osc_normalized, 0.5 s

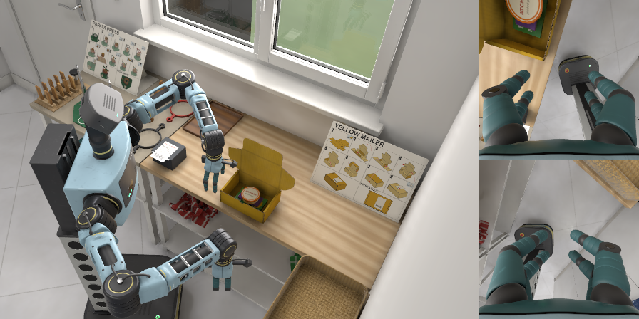R 454 -295 201, 0 0 -100, 1 -100 0, 32, tips 19 -24 131, 19 24 131, -19 23 131, -19 -24 131. L 402 148 191, 0 0 -100, -24 -97 0, 85, tips 18 51 131, 19 -51 131, -19 -51 131, -19 51 131. Base. Camera 486 -974 1492, 1 69 -72, 100 2 3

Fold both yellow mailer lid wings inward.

[0.001, -0.003, -0.001, 0.000, 0.000, 0.000, 0.44, 0.000, 0.000, 0.000, 0.000, 0.000, 0.000, 0.000, 0.000, 0.000, 0.000, 0.000, 0.000, 0.001, -0.003, 0.000, 0.000, 0.000, 0.000, -0.52, 0.000, 0.000, 0.000, 0.000, 0.000, 0.000, 0.000, 0.000, 0.000, 0.000, 0.000, 0.000, 0.356, -0.623, 0.476]
